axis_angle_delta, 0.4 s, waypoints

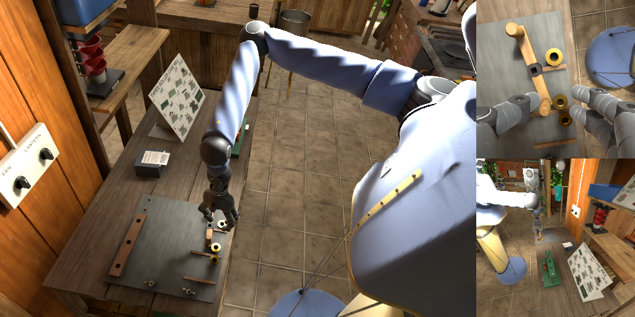R 584 -14 135, -2 1 -100, -100 7 2, 40, tips 0 -32 177, 15 30 178, -15 30 178. Base. Camera 396 560 1116, 16 -67 -73, -95 -31 7

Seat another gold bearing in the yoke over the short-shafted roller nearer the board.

position: -2.2 8.5 -3.0; rotation: 0.00 0.39 -0.92 2.1; gripper: 4.0; thumb: 0.0 0.0 0.0; index: 0.0 0.0 0.0; middle: 0.0 0.0 0.0
base: 0.0 0.0 0.0
